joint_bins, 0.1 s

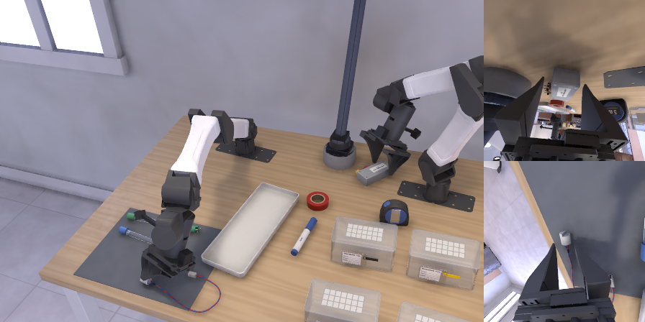R joints 13 59 43 55 107 -73, 639 -263 31, 42 -21 -88, -89 9 -45, 33. L joints 124 -22 144 58 121 90, 11 140 25, 43 -29 -86, 57 82 1, 70. Camera 1206 380 947, -69 -42 -60, -46 88 -8

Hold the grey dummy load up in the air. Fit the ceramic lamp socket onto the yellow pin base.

128 129 128 127 128 128 112 127 129 131 123 128 127 238
